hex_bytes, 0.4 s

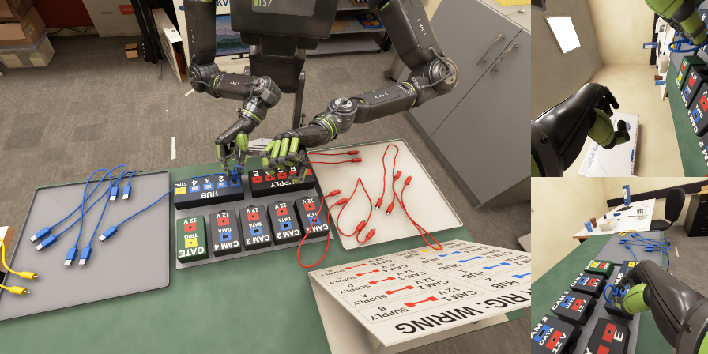R -56 529 379, 12 67 -73, -98 -6 -21, 3, tips 14 35 124, 16 60 126, 7 45 63, -10 43 55, -22 42 50. L 52 417 277, -23 36 -91, 86 51 -1, 14, tips 17 -27 107, 17 -67 108, 6 -43 75, -10 -40 66, -22 -39 60. Base. Camera 625, 4 82 56, 100 -5 0

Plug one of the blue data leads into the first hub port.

7F280F806800800800FFF8008008008008008008008008008008008008008008008037F57F8800800800DB6800800800800800800800800800800800800800800800800800800
